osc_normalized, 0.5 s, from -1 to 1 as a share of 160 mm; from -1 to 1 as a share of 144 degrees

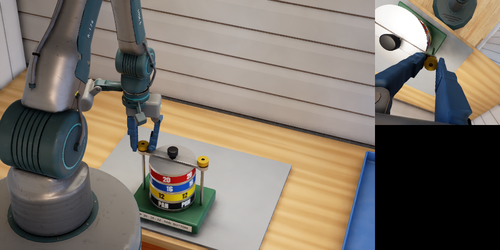R 421 -124 203, -1 1 -100, 6 100 0, 28. Base. Camera -834 -267 1203, 80 1 -60, 3 -100 2

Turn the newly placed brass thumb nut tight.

[0.067, -0.047, -0.002, -0.002, 0.000, -0.384, 0.51, 0.000, 0.000, 0.000]
